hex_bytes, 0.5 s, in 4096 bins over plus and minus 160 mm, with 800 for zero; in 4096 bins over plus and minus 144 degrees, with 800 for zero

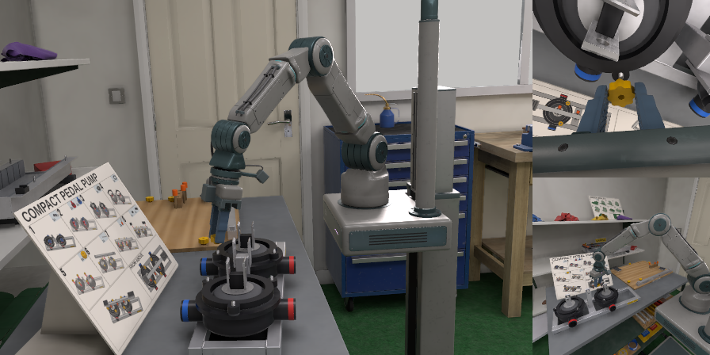R -128 399 1190, -19 98 -10, 43 -1 -90, 28. Base. Camera 1399, -1 22 98, 100 4 0

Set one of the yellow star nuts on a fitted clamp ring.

8278028CB8077FE7FEFF1800800800
